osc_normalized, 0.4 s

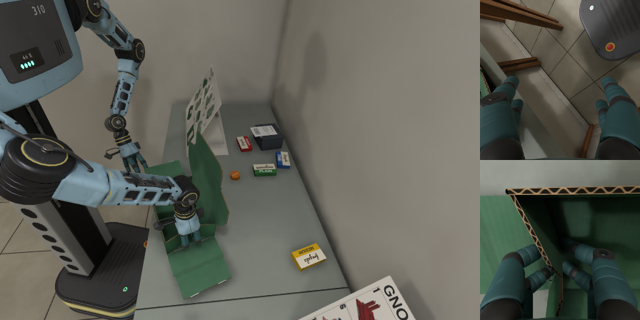R 485 -112 815, 1 -1 -100, -59 80 -2, 0, tips 19 -10 129, 19 5 128, -19 8 128, -19 -8 128. L 173 158 776, 43 -31 -85, -71 46 -53, 111, tips 19 64 132, 19 -63 132, -19 -63 132, -19 63 132. Base. Camera 662 -506 1524, -7 75 -66, 98 17 8

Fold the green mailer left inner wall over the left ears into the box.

[0.000, 0.000, 0.000, 0.000, 0.000, 0.000, 1.00, 0.000, 0.000, 0.000, 0.000, 0.000, 0.000, 0.000, 0.000, 0.000, 0.000, 0.000, 0.000, 0.135, -0.045, 0.288, -0.034, -0.030, -0.376, -0.72, 0.000, -0.038, 0.005, 0.000, 0.045, 0.005, 0.000, 0.049, 0.006, 0.000, -0.046, 0.005, 0.000, 0.000, 0.000]
